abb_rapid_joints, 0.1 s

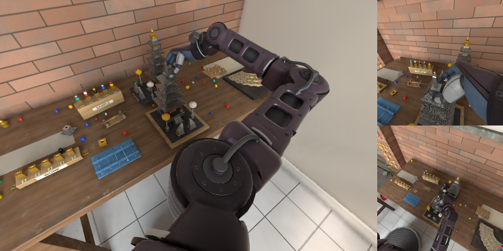R joints 99 126 -89 93 120 -54 12, 274 -563 1011, 45 51 -73, 76 -64 3, 18, tips 13 17 104, 13 60 105, 6 37 56, -8 35 50, -18 35 45. Torso joints 611. Base. Head -75 49. Camera 69 -79 1330, 17 -63 -75, -97 -26 0
MoveAbsJ [98.9,125.8,-89.4,93.1,120.1,-53.7,11.9], vmax, fine, tool0;
g_MoveTo 18.5;
Set_thumb [13.0,17.4,104.5];
Set_index [12.5,59.9,105.5];
Set_middle [5.7,37.0,56.0];
Set_ring [-8.0,35.2,50.0];
Set_little [-17.8,34.5,45.3];
Set_torso [611.3];
Set_base [0.0,0.0,0.0];
Set_head [-75.1,48.8];

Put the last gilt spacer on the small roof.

MoveAbsJ [99.0,125.9,-89.4,93.1,120.2,-53.7,11.9], vmax, fine, tool0;
g_MoveTo 21.5;
Set_thumb [13.0,15.3,104.4];
Set_index [12.6,63.0,105.6];
Set_middle [5.7,37.1,59.5];
Set_ring [-8.5,35.2,52.0];
Set_little [-17.7,33.6,47.8];
Set_base [0.1,-0.1,0.0];
